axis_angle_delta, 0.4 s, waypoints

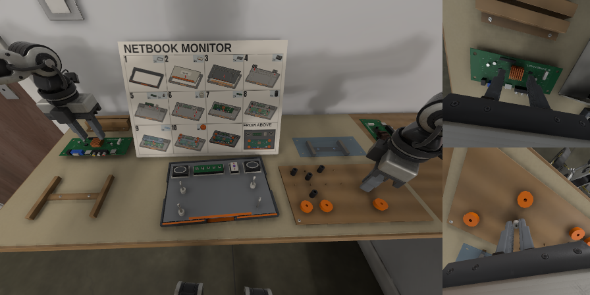R 368 -336 884, 0 0 -100, -78 63 0, 11. L 469 406 906, 0 0 -100, 9 -100 0, 41. Base. Head 4 47. Camera 119 5 1255, 68 4 -73, 7 -100 0

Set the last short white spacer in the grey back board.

right position: -3.4 13.6 4.5; rotation: 0.00 0.01 1.00 23.7; gripper: 0.9
left position: 0.0 0.0 0.0
base: 0.0 0.0 0.0
